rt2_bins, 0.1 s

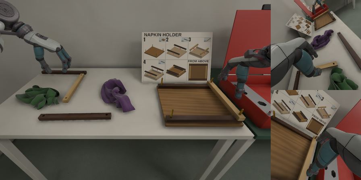R 751 -419 114, 1 0 -100, 100 -6 1, 119, tips 22 -12 152, 30 128 154, 6 128 155. L 831 373 155, -1 0 -100, -24 97 0, 46, tips 21 -23 154, 30 -90 155, 6 -90 155. Base. Head 0 35. Camera 270 0 431, 81 0 -58, 0 -100 0

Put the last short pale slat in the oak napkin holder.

0 128 128 128 128 128 128 0 128 128 128 128 128 128 128 128 128 139 125 124 128 129 118 170 128 132 127 128 128 127 128 128 128 128 128 128 128 128
